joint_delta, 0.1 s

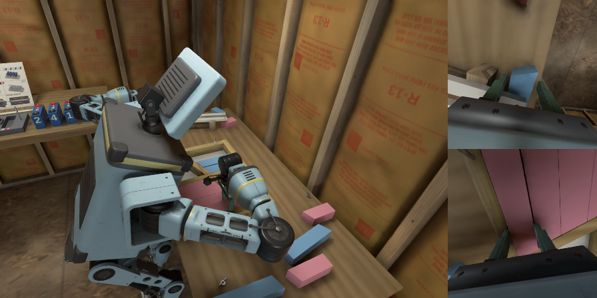R joints 109 40 -82 134 87 -96 94, 349 -134 62, 0 0 -100, 1 100 0, 49. L joints 119 132 -94 126 88 -89 78, 168 582 49, 0 0 -100, -99 11 0, 63. Torso joints 400. Base. Camera 26 -748 843, 35 73 -59, 91 -41 4

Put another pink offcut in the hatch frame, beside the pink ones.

R499501499500498502499498 L504501491500494505500500 B500500500
